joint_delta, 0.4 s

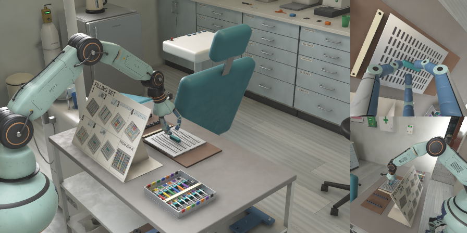R joints 0 45 79 -14 36 101, 649 -39 65, 24 -15 -96, -2 -99 15, 30, tips 0 -23 146, 20 11 147, -20 11 147. Torso joints 305. Base. Camera -466 -1467 1015, 56 70 -44, 77 -63 -3

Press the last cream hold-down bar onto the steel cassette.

R500501501500497500499t500500500i500500500m500500500 B500500500
